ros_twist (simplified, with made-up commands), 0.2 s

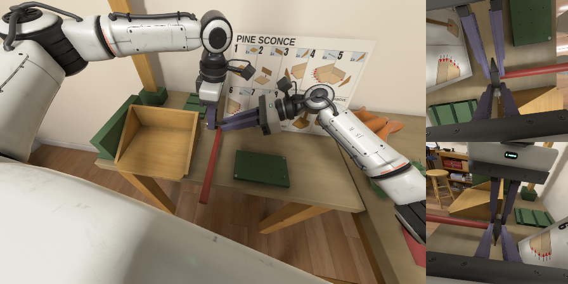R 482 102 65, -15 86 -49, 98 18 0, 21. L 475 149 63, 0 3 -100, -99 -16 -1, 21. Base. Head 20 52. Camera 141 24 414, 58 21 -79, 34 -94 0

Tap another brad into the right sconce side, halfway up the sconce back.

right_twist: {linear: {x: -0.005, y: 0.026, z: 0.000}, angular: {x: 0.02, y: 0.01, z: 0.01}}
right_gripper: {position: 0.000}
left_twist: {linear: {x: 0.001, y: 0.002, z: -0.002}, angular: {x: 0.00, y: 0.00, z: 0.00}}
left_gripper: {position: 0.000}
cmd_vel: {linear: {x: 0.000, y: 0.000}, angular: {z: 0.00}}
head: {pan: 0.00, tilt: 0.00}
